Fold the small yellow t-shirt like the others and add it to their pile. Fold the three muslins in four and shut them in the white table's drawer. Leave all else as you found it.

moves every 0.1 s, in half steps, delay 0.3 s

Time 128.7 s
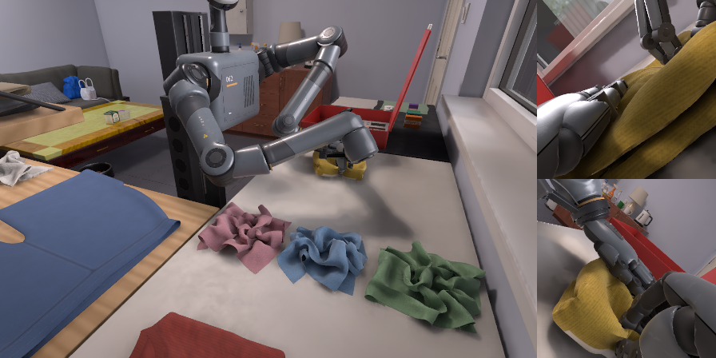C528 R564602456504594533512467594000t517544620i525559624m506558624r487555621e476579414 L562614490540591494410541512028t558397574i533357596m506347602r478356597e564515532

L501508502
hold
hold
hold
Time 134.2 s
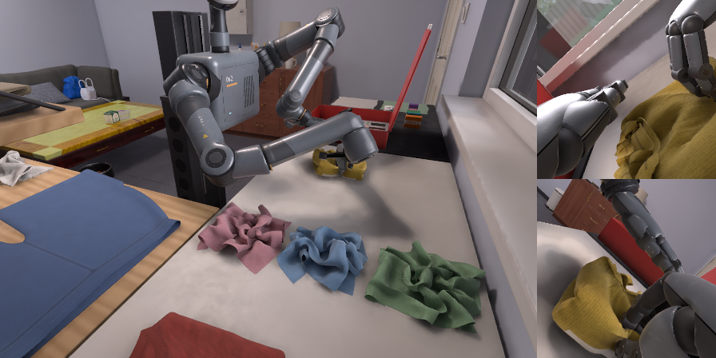C528 R564602456504594533512467594000t517544620i525559624m506558624r487555621e476579415 L564596493531595494407531521028t558397574i533357597m506347602r478356597e562497552

L517456527507522519500
L521464534507528515500
L521468539507530515500
L520470541508530514500
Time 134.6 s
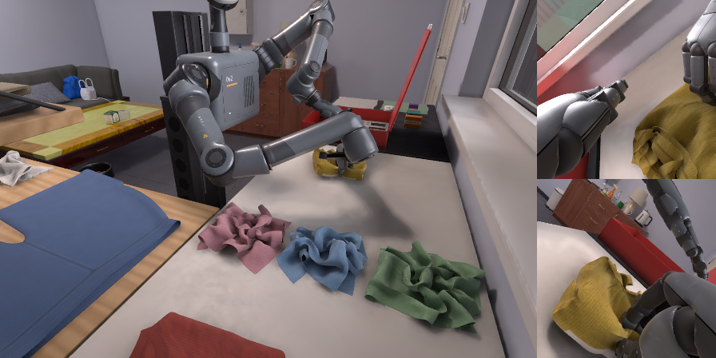C528 R564602456504594533512467594000t517544620i525559624m506558624r487555621e476579415 L566585498514599496408515536028t558397574i533357597m506347602r478356597e556491580

L521470539507530512500
L520472537506528513500
L514482524505518509500
hold
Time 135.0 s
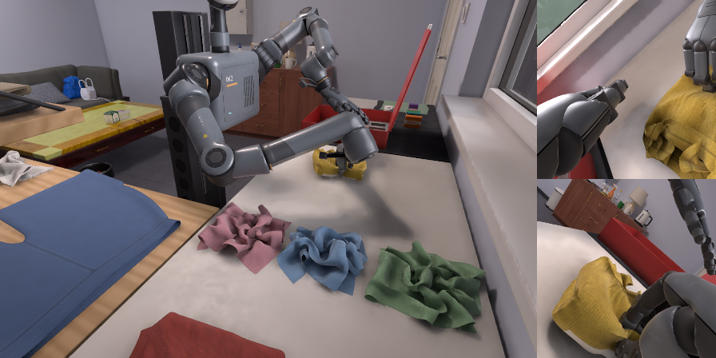C528 R564602456504594533512467594000t517544620i525559624m506558624r487555621e476579414 L570578507504600499418504556028t558397574i533357597m506347602r478356597e547499605

L502500499
L502502499500500500500
hold
L501500502
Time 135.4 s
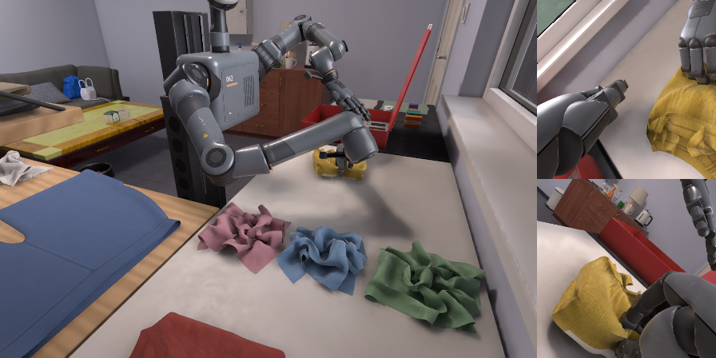C528 R564602456504594533512467594000t517544620i525559624m506558624r487555621e476579414 L572576510500600501422499563028t558397574i533357597m506347602r478356597e544503611

hold
hold
hold
hold
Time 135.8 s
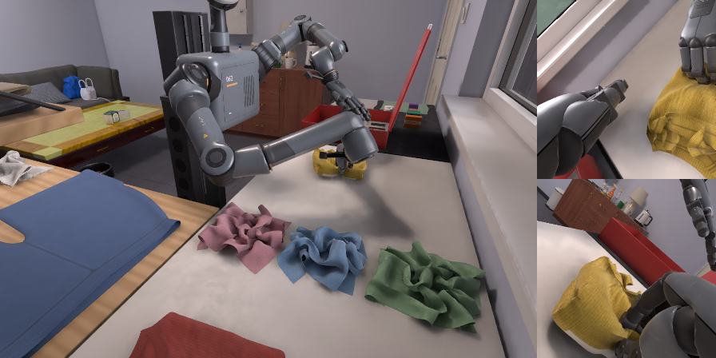C528 R564602456504594533512467594000t517544620i525559624m506558624r487555621e476579414 L572576510500600500422500563028t558397574i533357597m506347602r478356597e544503611

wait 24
R499488503497502502500
R501470506494502501500
R502458508
R500456507496500500500r500499500
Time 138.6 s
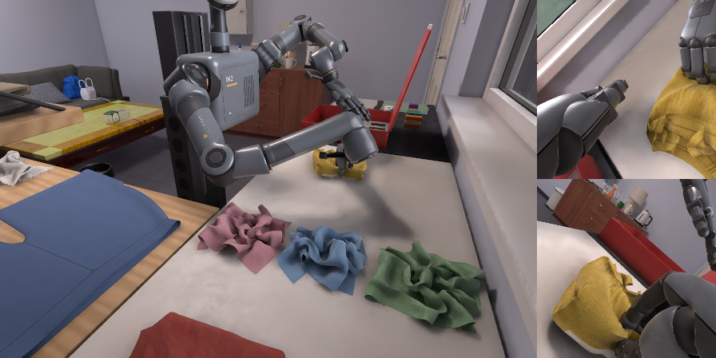C528 R564601456504595532513468594000t517544620i525559624m506558624r487555621e476578414 L572576510500600501422500563028t558397574i533357597m506347602r478356597e544503611

R499454510494500501500
R503454512492500502500
R504454514493500500500
R501454513493500500500
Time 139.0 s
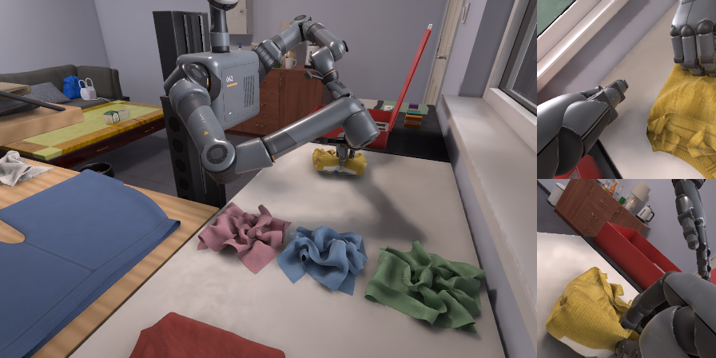C528 R564592458504596528513472595000t517544620i525559624m506558624r487554621e478575413 L572576510500600501422500563028t558397574i533357597m506347602r478356597e544503611

R500454512494500501500e515472493
R501454513494500501500 Le504506502
R502454515491500501500
R502456515491500501500
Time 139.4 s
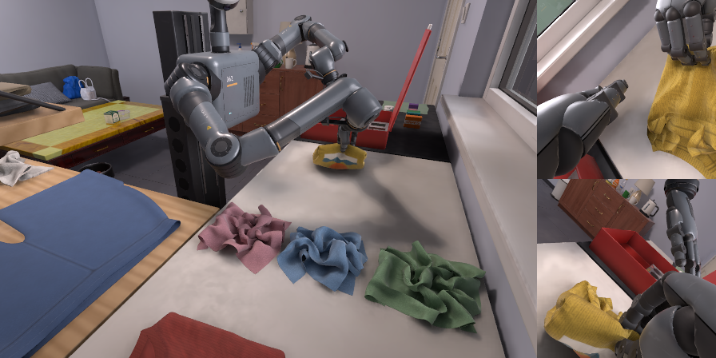C528 R565582461503597522514478597000t517544620i525559624m506558624r487553621e482569412 L572576510500600501422500563028t558397574i533357597m506347602r478356597e544503611

R503454517491500501500
R503454517491500501500
R500454516491500501500
R500454516492500502500
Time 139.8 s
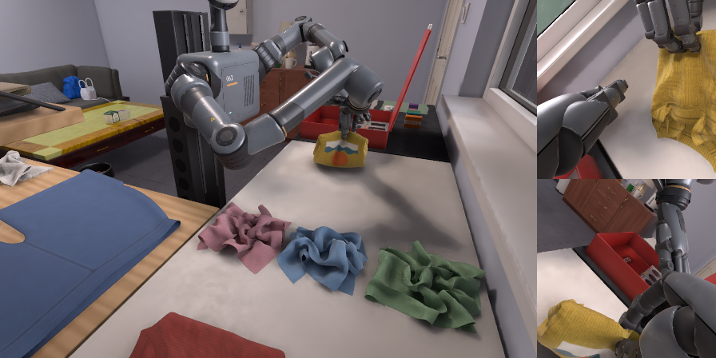C528 R565572464502599516514484598000t517544620i525559624m506558624r487553621e486563412 L572576510500600501422500563028t558397574i533357597m506347602r478356597e545504611

R501454513492502502500
R502456511491504501500
R501454509491504501500
R501454509489504502500
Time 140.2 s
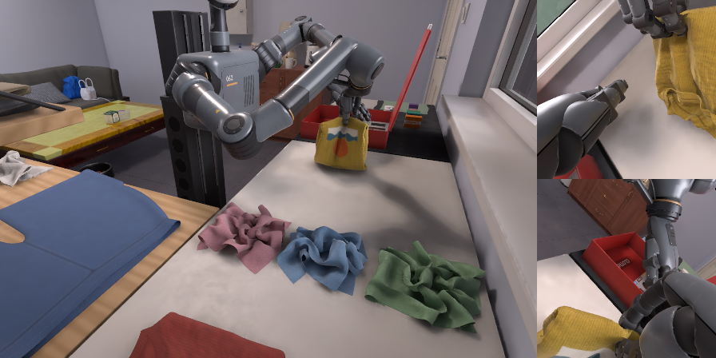C528 R565562467501600509515491599000t517544620i525559624m506558624r487553621e491557413 L572576510500600501422500563028t558397574i533357597m506347602r478356597e545504611

R502454508489504502500
R500458504491506501500
R492470491496514500500
R485484474500522500500
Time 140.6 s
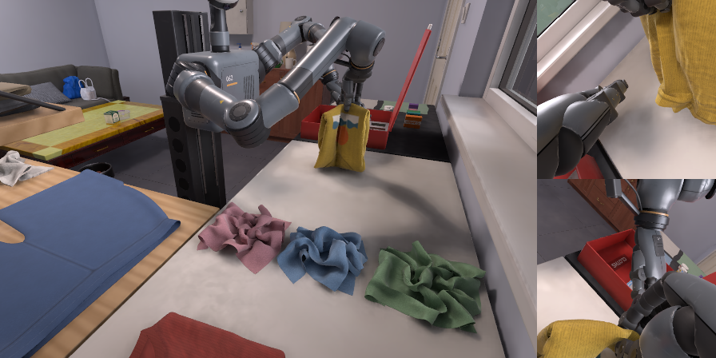C528 R566552469500600501518499598000t517544620i525559624m506558624r487553621e495549414 L572576510500600501422500563028t558397574i533357597m506347602r478356597e545504611

R479492466500524500500
R479494466500524500500t505526486
R480492467500524500500
R480492467501524502500
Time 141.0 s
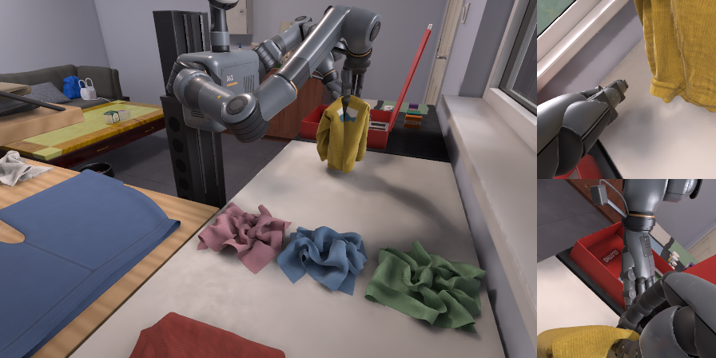C528 R563547464500600499532501595000t517544620i525559624m506558624r487553621e491548410 L572576510500600501422500563028t558397574i533357597m506347602r478356597e545504611

R479492466501526502500m500490496
R479492466500526500500
R480492467500524500500e461492477
R480492470500524500500e459492478
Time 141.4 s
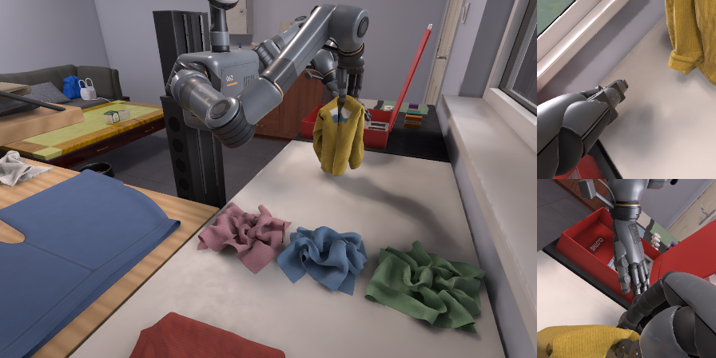C528 R558546457499600500549500587000t516544620i525559624m506558624r487553621e483548405 L572576510500600500422500563028t558397574i533357597m506347602r478356597e545504611

R479492468498524501500r500499500
R481492469500522500500
R489496481500514500500
hold
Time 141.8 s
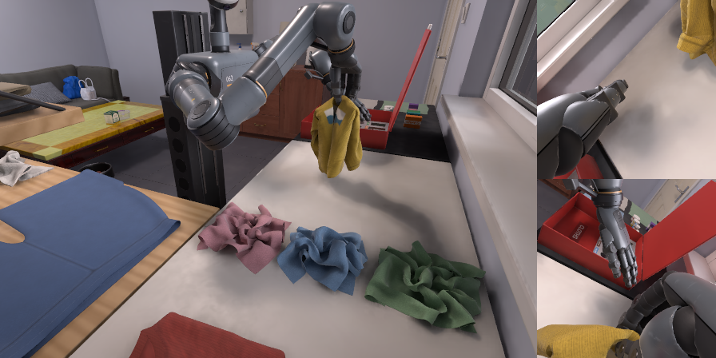C528 R554544450500600499565501576000t516544620i525559624m506558624r487553621e474547400 L572576510500600500422500563028t558397574i533357597m506347602r478356597e544504611

hold
hold
R500498500
hold
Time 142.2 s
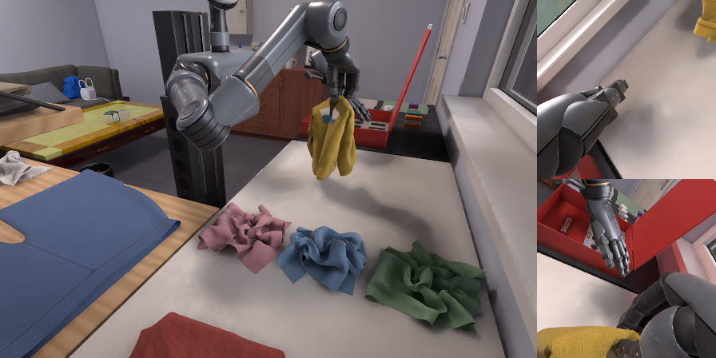C528 R552544448500600499569501572000t516544620i525559624m506558624r487553621e471547399 L572576510500600501422500563028t558397574i533357597m506347602r478356597e545504611

Ri498479491
hold
Rt505527486
hold
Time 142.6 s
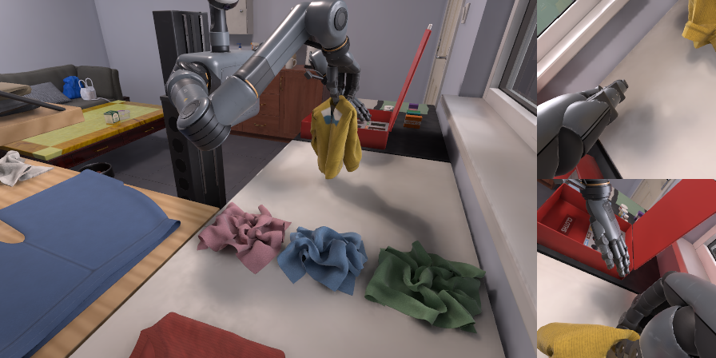C528 R552544448500600499569501572000t516544620i525559624m506558624r487553621e471547399 L572576510500600501422500563028t558397574i533357597m506347602r478356597e544504611

Rm500490495
Rt505527485i498478490m500489495
R500500500r500499500
hold
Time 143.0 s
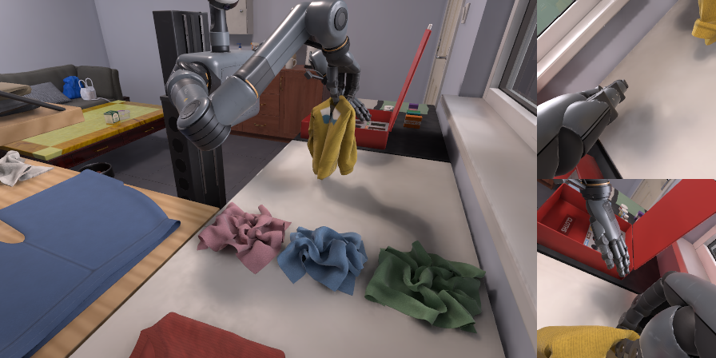C528 R552544448500600499569501572000t516544621i525559625m506558624r487553621e471547399 L572576510500600501422500563028t558397574i533357597m506347602r478356597e544504611

hold
hold
hold
hold
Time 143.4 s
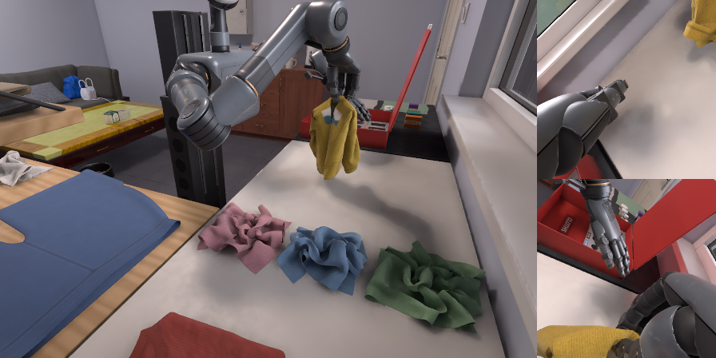C528 R553544448500600499569501572000t516544621i525559625m506558624r487552621e471547399 L572576510500600501422500563028t558397574i533357597m506347602r478356597e545504611

hold
hold
hold
hold
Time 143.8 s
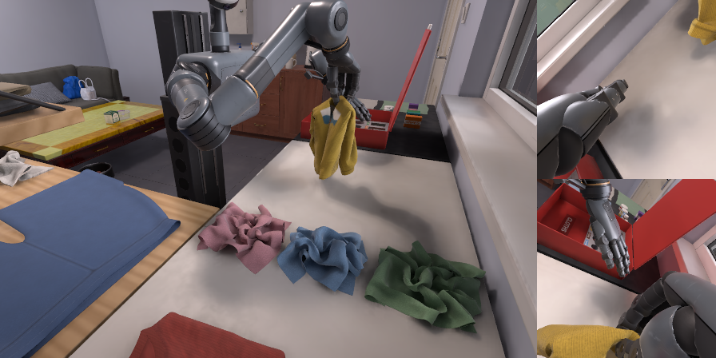C528 R553544448500600499569501572000t516544621i525559625m506558624r487552621e471547399 L572576510500600501422500563028t558397574i533357597m506347602r478356597e545504611

hold
hold
hold
hold
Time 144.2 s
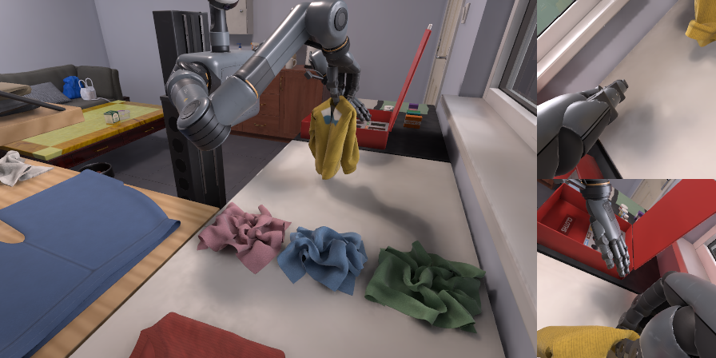C528 R553544448500600499569501572000t516544621i525559625m506558624r487552621e471547399 L572576510500600501422500563028t558397574i533357597m506347602r478356597e545504611

hold
hold
hold
hold
